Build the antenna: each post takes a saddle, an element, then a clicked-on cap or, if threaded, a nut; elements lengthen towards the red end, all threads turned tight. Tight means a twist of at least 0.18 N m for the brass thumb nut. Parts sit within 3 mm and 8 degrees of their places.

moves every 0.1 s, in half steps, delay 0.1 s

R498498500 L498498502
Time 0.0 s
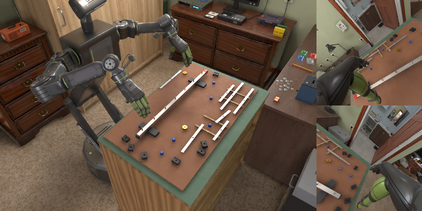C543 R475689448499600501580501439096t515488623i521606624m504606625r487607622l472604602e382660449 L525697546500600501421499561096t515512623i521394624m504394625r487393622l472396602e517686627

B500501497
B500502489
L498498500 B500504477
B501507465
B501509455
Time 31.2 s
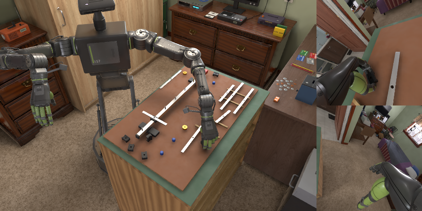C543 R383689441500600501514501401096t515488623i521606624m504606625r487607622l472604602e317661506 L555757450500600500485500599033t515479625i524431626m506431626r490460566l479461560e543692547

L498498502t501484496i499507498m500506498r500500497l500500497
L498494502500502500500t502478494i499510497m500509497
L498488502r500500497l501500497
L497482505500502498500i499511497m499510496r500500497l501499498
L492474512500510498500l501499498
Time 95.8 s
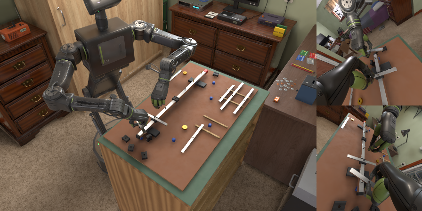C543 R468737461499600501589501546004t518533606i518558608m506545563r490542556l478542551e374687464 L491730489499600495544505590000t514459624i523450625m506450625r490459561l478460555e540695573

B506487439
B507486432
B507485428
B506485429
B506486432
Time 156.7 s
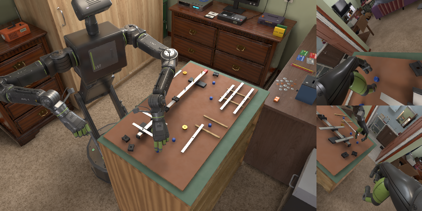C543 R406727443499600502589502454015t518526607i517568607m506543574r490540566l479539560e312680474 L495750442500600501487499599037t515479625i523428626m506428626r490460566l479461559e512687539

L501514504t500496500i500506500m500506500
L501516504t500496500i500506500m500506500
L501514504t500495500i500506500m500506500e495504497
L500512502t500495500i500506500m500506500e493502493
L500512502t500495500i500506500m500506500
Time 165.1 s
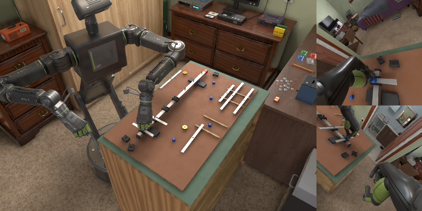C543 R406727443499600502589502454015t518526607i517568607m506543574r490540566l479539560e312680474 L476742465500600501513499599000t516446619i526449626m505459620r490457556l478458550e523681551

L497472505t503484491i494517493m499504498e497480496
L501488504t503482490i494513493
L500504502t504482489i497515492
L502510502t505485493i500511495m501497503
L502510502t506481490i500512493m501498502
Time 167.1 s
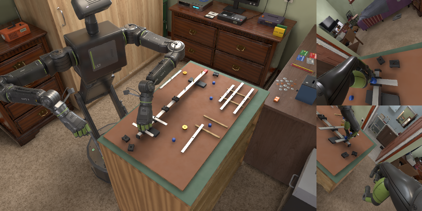C543 R406727443499600502589502454015t518526607i517568607m506543574r490540566l479539560e312679474 L476744464500600500514500599000t515446618i526451625m505460618r490458561l478460555e522683550

L496478513t501501501i497505498m500496503
L496462511t501500500i496507497m500498502
L496462509t500498500i496509497
L499476506t501496499i496507497m501498502
L500496502t502494498i496507497l501500499
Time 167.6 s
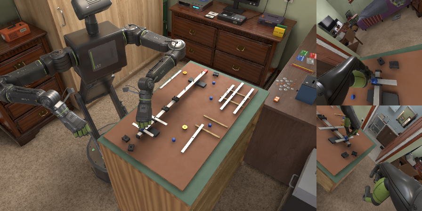C543 R406726444499600502589502454015t518526607i517568607m506543574r490540566l479539560e312679475 L475738465500600500514500599000t515447620i525452625m505459619r490458561l478460555e523680551

L502508500t501500500i497504498m501496503e499500496
L502512502t501496498i497507496m500497502e499502496
L501508504e498502498
Lt501495497i498508497m500498502r500500497l500499499
Lt500503501i500503500m500494505l500499498
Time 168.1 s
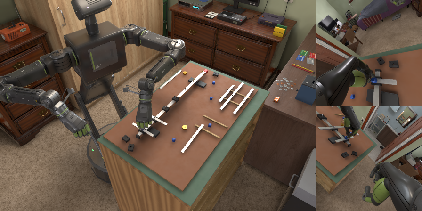C543 R406727443499600502589502454015t518526607i517568607m506543574r490540566l479539560e312680474 L475741465500600501514499599000t515446619i523451624m505460619r490458561l479460555e523680551

Lt499509503i501500501m500492506l500499498
Lt498509502r500499499
L500502502t498510502i499500500m499491506r500500501l500500501
L500510502t497508502i500500499m499491506r500500502l500501502
L500524502t497508502r500501502
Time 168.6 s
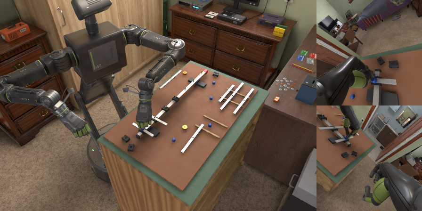C543 R406727443499600502589502454015t518526607i517568607m506543574r490540566l479539560e312680474 L475741465500600501514499599000t515448619i525451625m505461619r490458559l478459553e523681551

L501542504i501500500m498491506
L501552506t498504501i500502499m499491506r500500501l501500501
Lt499503502i499503499r500500501
L498544511t499503502i498503499m499489509l501500501
Lt500501502i497504499m499490509l500500501
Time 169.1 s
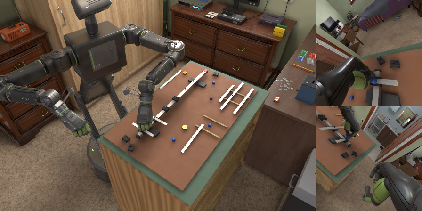C543 R406726443499600502589502454015t518526607i517568607m506543574r490540566l479539560e312680474 L476744464500600499514501599000t515448618i526452625m505464615r490459561l479460555e522683550

Lt500502502m500493505
L497508517t500502502
L497474517t500504502
L497456515t500505503
L496456511t500503502i497505498m501496503e500474502
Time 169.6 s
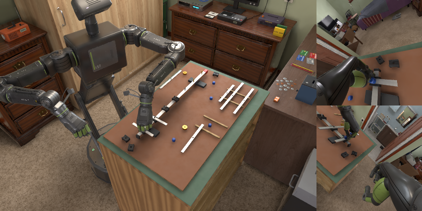C543 R406727443499600502589502454015t518526607i517568607m506543574r490540566l479539560e312680474 L476744464500600501514499599000t516445619i525451625m505459620r490459561l479460556e523682551

L497474507t500501502i496506498
L500498502t500500501m501496503
L502508500t500502501i497505498m501495503
L502512500t500504501i498505498m501494503
L500508502t500503501r500500501
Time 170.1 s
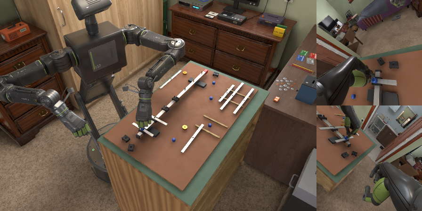C543 R406727443499600502589502454015t518526607i517568607m506543574r490540566l479539560e312680474 L475740465500600501514499599000t515447620i524449626m505460620r490459561l479460556e523680551

Lt500503501i499504498m500493504r500500498l500499498
Lt499508503i500501500m500491506
Lt499509502r500500499
Lt498509502i501500500m499491506r500500501l501501501
Lt498508502r500500502
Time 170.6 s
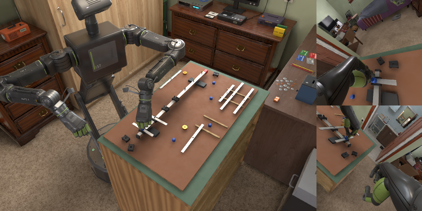C543 R406727443499600502589502454015t518526607i517568607m506543574r490540566l479539560e312680474 L475740465500600501514499599000t515448620i525450626m505460619r490459560l478459554e523680551

Lt498509502i501498500m498490506
Lt497515503i501493502m498485507r500500502l500500502
Lt497523503i502486502m498478507l500500503
Lt496526504i503483503m498473508r499500502
Lt496523503i502489501m498482505r499500502
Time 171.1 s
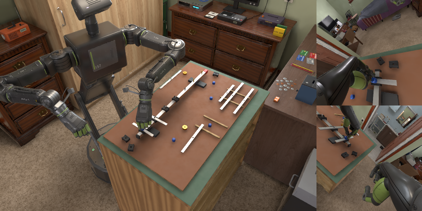C543 R406727443499600502589502454015t518526607i517568607m506543574r490540566l479539560e312680474 L475740465500600500514500599000t515458620i527443627m504448624r490459563l479460557e523680551

Lt499514502i500491500m501491501r500500502l500500502
Lt501504501i499494499m501496500
Lt501500501r500501501
Lt501498501i499496498m501499500r500501501
Li499498499
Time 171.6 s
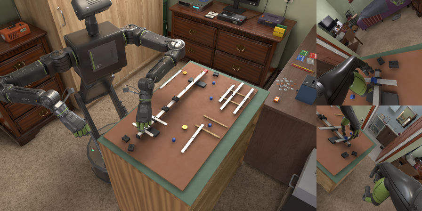C543 R406727443499600502589502454015t518526607i517568607m506543574r490540566l479539560e312680474 L475740465500600501514499599026t513475623i526434627m504433626r490459565l478460560e523680551

L501496504i499499499m502500499
L501494504t501499500i499500499
L500492502
L500486502t501499501i499500499
L501484506
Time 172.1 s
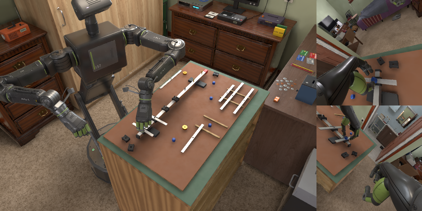C543 R406727443499600502589502454015t518526607i517568607m506543574r490540566l479539560e312680474 L475740465500600501514499599025t514473624i524433626m506433625r490460566l478460560e523680551

L502492512
L503498514
hold
hold
hold
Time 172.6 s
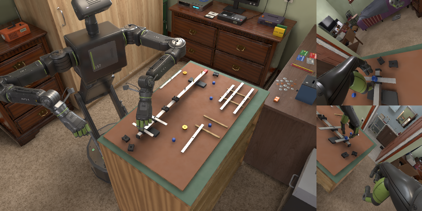C543 R406727443499600502589502454015t518526607i517568607m506543574r490540566l479539560e312680474 L476738467500600501514500599025t514473624i524433625m506433625r490460566l478460560e524679552

hold
L499500496t501496500i500503500m500504500
L499502492t501495500i500504500m500505500
Lt500495500i500504500m500505500
L500500500t500495500i500504500m500505500
Lt500495500i500504500m500505500
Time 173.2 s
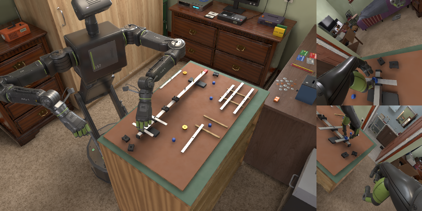C543 R406727443499600502589502454015t518526607i517568607m506543574r490540566l479539560e312680474 L475739465500600501514499599016t515468625i524437625m506438626r490460566l478460560e523680551

Lt500495500i500504500m500505500
L501502504t500495500i500505500m500506500
L501504504t500495500i500505500m500506500
L500504502t500495500i500505500m500506500
L500504502t500500499i500505500
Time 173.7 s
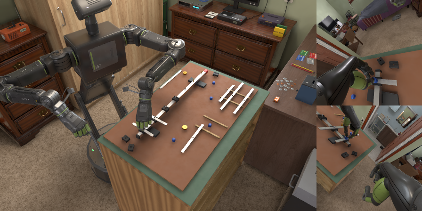C543 R406727443499600502589502454015t518526607i517568607m506543574r490540566l479539560e312680474 L475739465500600500514500599001t515462625i524444625m506447626r490460566l478460560e523680551

L500506502t500496499i500501500m500501499
Lt501490497i499502499m500503498r500500499l501500499
Lm500502498r500500498l501500498
hold
hold
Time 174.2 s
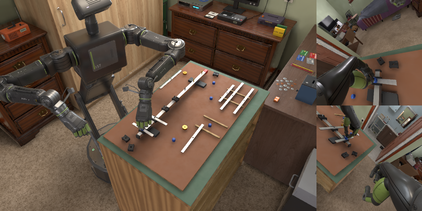C543 R406726443499600502589502454015t518526607i517568607m506543574r490540566l479539560e312680474 L475739466500600501514499599000t515460625i523448625m506451624r490460564l479460558e523680551

L500514500l500500499
L500522500r500499499
L500530500
L502538500
L502540500
hold
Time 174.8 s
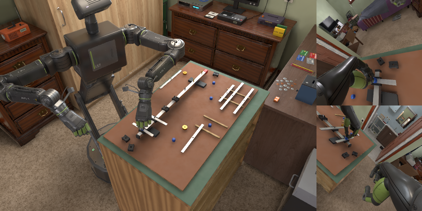C543 R406726444499600501589501454015t518526607i517568607m506543574r490540566l479539560e312680474 L475739466500600500514500599000t514460625i523448625m506450624r490459563l479460557e523681551

hold
L504524499
L504510499e500496498
L502506498
hold
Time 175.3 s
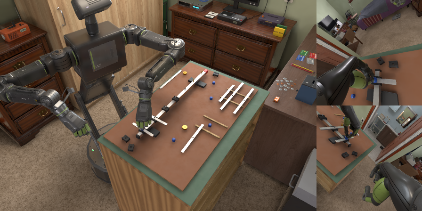C543 R406727443499600502589502454015t518526607i517568607m506543574r490540566l479539560e312680474 L475739466500600501514499599000t515460625i523448625m506450624r490459563l479460557e523680551

hold
hold
L502514500
L502524500
L502538500
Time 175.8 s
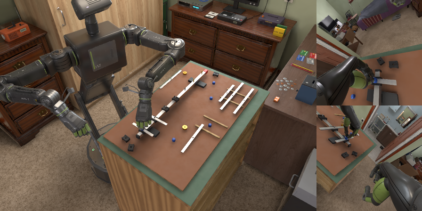C543 R406726444499600502589501454015t518526607i517568607m506543574r490540566l479539560e312680474 L475739466500600500514500599000t514461625i523448625m506451624r490459563l479460557e523680551

L502552500
L502556500
hold
L504504491500500500500t503492498
Lt502496499i500499500m500499500r500500501l500500501
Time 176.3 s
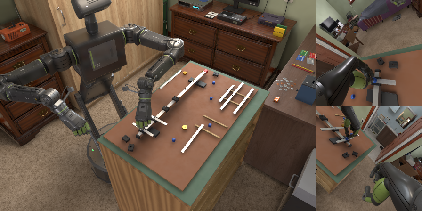C543 R406726444499600501589501454015t518526607i517568607m506543574r490540566l479539560e312680474 L475739466500600501514499599000t514459624i523448625m506450624r490459563l479460557e522680551

Lt501500500i501498501m500497501r500500502l500500502
Lt500502500i501498501m500496501
Lr500500502
L500508510500500502500r500501501l500501501
L500510512502500502500
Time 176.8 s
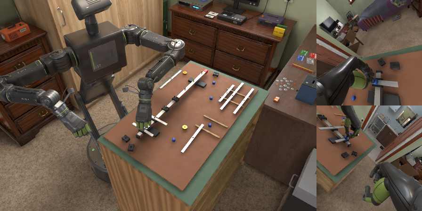C543 R406726443499600502589502454015t518526607i517568607m506543574r490540566l479539560e312680474 L475739464500600499514501599000t514458624i524446626m506446625r490459566l479461559e523681551

L500506512t501504501
L500498510
L499496508t502507502
L501500508t501507502
L501506506
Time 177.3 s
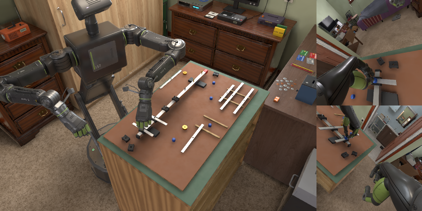C543 R406727443499600502589502454015t518526607i517568607m506543574r490540566l479539560e312680474 L475740466499600500514500599001t516462624i524446626m506445626r490460566l478461560e523680552

L501510504t500502501
L500510502
L500512502
L500512502502500500500t500501500
hold
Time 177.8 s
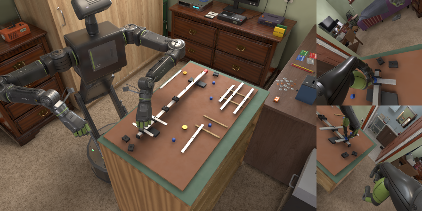C543 R406726443499600502589501454015t518526607i517568607m506543574r490540566l479539560e312680474 L475740466499600500514500599002t515462625i524446626m506445626r490460566l478461560e523681552

Lt501500500
L503508508t501513500i500488500m500489500
L504502513t501515500i500487500m500488500
L503500516500502500500t500518500
L502494510t500507500i500496500
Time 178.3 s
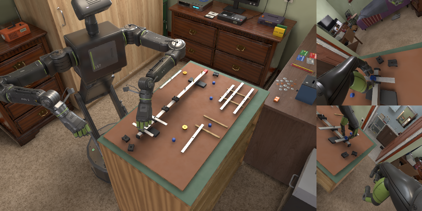C543 R406727443499600502589502454015t518526607i517568607m506543574r490540566l479539560e312680474 L476741467500600501514499599023t516473625i524435626m506435626r490460566l478461560e523681552

Lt500499500
L499498504t500496500
hold
L500502502
L502504502
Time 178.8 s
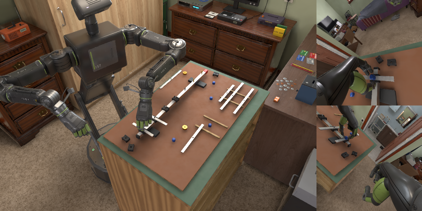C543 R406727443499600502589502454015t518526607i517568607m506543574r490540566l479539560e312680474 L476741468500600501515499599026t515474624i524433626m506433626r490460566l478461560e524681553

L500510502
L500514502
L500514502
L500510502
hold
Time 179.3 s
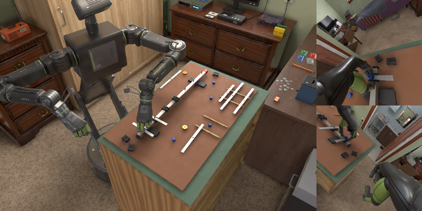C543 R406727443499600502589502454015t518526607i517568607m506543574r490540566l479539560e312680474 L476744468500600501515500599025t515474624i524433626m506434625r490460566l478461560e524683553

hold
Lt500496500i500506499m500504500
hold
Lt500496500i500506500m500504500
Lt499496500i500504500m500504500
Lt499496500i500504500m500498500
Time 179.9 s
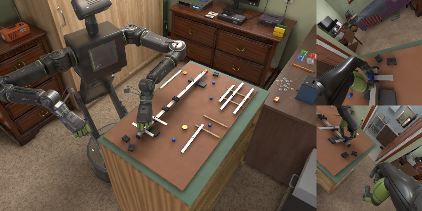C543 R406727443499600502589502454015t518526607i517568607m506543574r490540566l479539560e312680474 L476744467500600500515500599016t515469624i524439626m506438625r490460566l478461560e524683553

Lt500496500i499500500
Lt500496500m500498501
Lt500499500i499502500m500499501
Lt500495498i499507498m500503500r500499499l501499499
L501502504t501490496i499509497m500505498r500500497l501500497
Lt501488496i499509497m500506498l501500497
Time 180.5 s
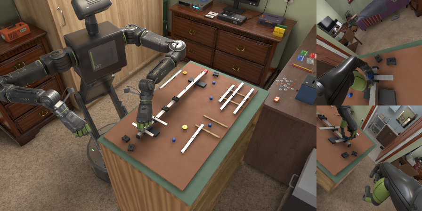C543 R406727443499600502589502454015t518526607i517568607m506543574r490540566l479539560e312680474 L476744467500600500515500599012t515465624i524440626m506438625r490460565l479461559e524683553

L501498506t501488496r500500497l501500497
L501496506r500500497l501500497
L501494504i498509497r500500497e500488498
L501492504r500500497l500500498e500492500
Le500498500
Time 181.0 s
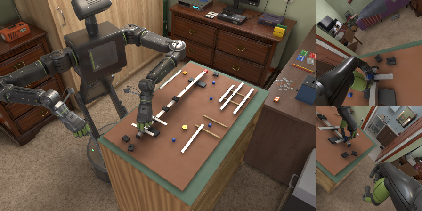C543 R406727443499600502589502454015t518526607i517568607m506543574r490540566l479539560e312680474 L476744468499600501515499599010t515464624i524440626m506439624r491460560l480461555e524682553

L501492504r499499497l500499498
hold
hold
L501488504r500499499l500499499
L501486504
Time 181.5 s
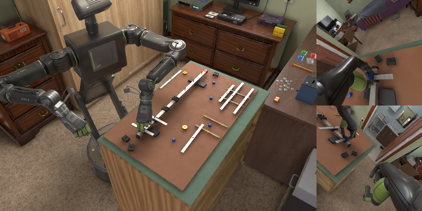C543 R406727443499600502589502454015t518526607i517568607m506543574r490540566l479539560e312680474 L475744468500600501515499599010t515464624i524440626m506439624r490459557l479460552e524682553

L501486504
Lt501490497r500499499l500499499
hold
hold
L500496502
L500502502
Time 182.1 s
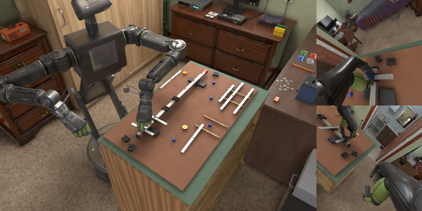C543 R406727443499600502589502454015t518526607i517568607m506543574r490540566l479539560e312680475 L475744468500600501515499599010t515464624i524440626m506439624r490458556l478458551e524682553

hold
L503498504
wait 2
Lt500492498i499507498m500503499r500499500
L503496504500502500500t500497499i500502499m500501499
L501494504500500500500t500501500i500499500m500499500r500501500
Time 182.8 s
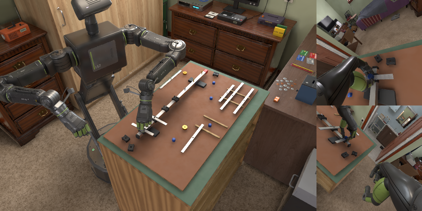C543 R406727443499600502589502454015t518526607i517568607m506543574r490540566l479539560e312680474 L475744468500600501515499599010t515464624i525440626m506439624r490457556l478458551e524682553

L500488502t500503500i499497500m500497500r500501500
L500478502t500505500i499496500m500495500
L500470502t500513500i500489499m500489500r500500503l500502504
L499466504t500510500i500490499m500493501r500501504l500501503
L499468504i500494500m500496501r500501507l501502506
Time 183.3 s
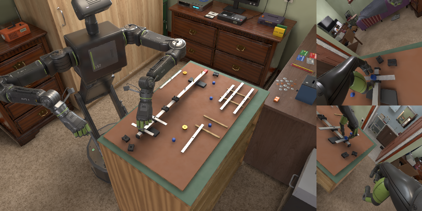C543 R406727443499600502589502454015t518526607i517568607m506543574r490540566l479539560e312680474 L476739468500600501515499599028t515474624i524431625m506431624r490459558l478460553e524681553

L499480504i499500500
L500492502r500500502l500500503
Li500501500r500500502l500500502
Ll500500502
L498498502t500507500i500494500m500493500r500500502
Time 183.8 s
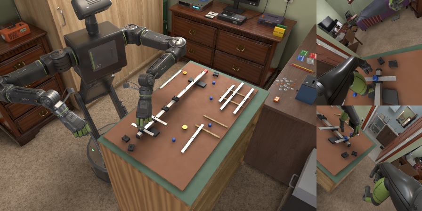C543 R406727443499600502589502454015t518526607i517568607m506543574r490540566l479539560e312680474 L476736468500600501515499599034t515477624i524429625m506429625r490460564l478461559e524678553

L493498495t500512500i500488500m500488500r500500502
L487498484500498500500
L476502470i500494500e475496466
L465508455500498500500
L457520445
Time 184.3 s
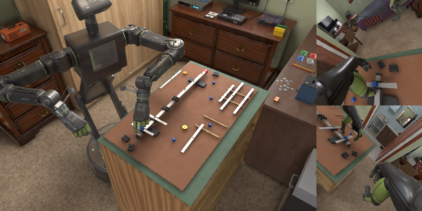C543 R406727443499600502589502454015t518526607i517568607m506543574r490540566l479539560e312680474 L472737462500600501514499599057t515489624i524417625m506417625r490460566l479461559e521678549

L457530441498496500500
L462536450
L471538463
L482530477
L490520488
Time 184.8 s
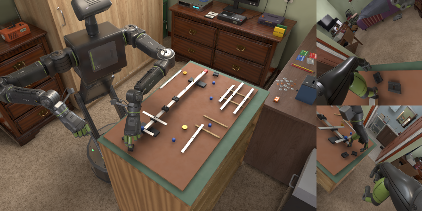C543 R406727443499600502589502454015t518526607i517568607m506543574r490540566l479539560e312680474 L462746448499600501512499599058t515489624i524417625m506417625r490460566l479461559e509684535

L495508497
hold
L500498502500498500500
hold
hold
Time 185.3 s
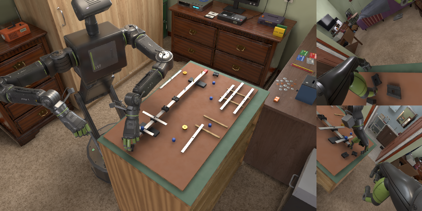C543 R406727443499600502589502454015t518526607i517568607m506543574r490540566l479539560e312680474 L461748447499600501511499599058t515489624i524417625m506417625r490460566l479461559e506687533

L501510504t500494500i500505500m500505500
L501524504e496508499
L501530504i500505500m500505500
L502530502t500496500i500505500m500505500
L501526504t500496500i500505500m500505500
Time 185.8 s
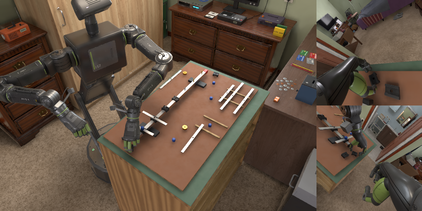C543 R406727443499600502589502454015t518526607i517568607m506543574r490540566l479539560e312680474 L461755447499600501511499599045t515483624i524423625m506423625r490460566l479461559e505689533

L499516504i500505500m500505500
L498508502t500497500i500505500m500505500
L500502502t500497500i500505500m500505500
Lt500497500i500505500m500505500
Lt500500501i500505500m500505500
